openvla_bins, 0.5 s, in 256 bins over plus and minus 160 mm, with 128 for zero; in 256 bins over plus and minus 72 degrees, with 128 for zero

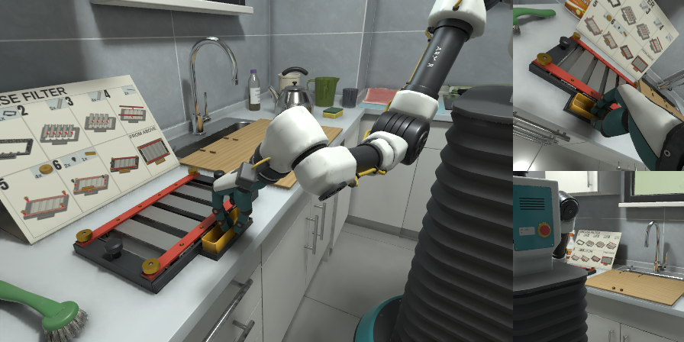R -44 102 546, -3 89 45, -85 -26 47, 7, tips 15 37 124, 25 58 126, 7 60 124, -10 43 56, -22 42 51. Base. Camera 359, -2 -90 -43

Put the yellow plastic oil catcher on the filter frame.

128 115 122 128 128 128 20 128 128 128 127 128 127 127 127 129 128 125 134 128 125 133 128 128 128
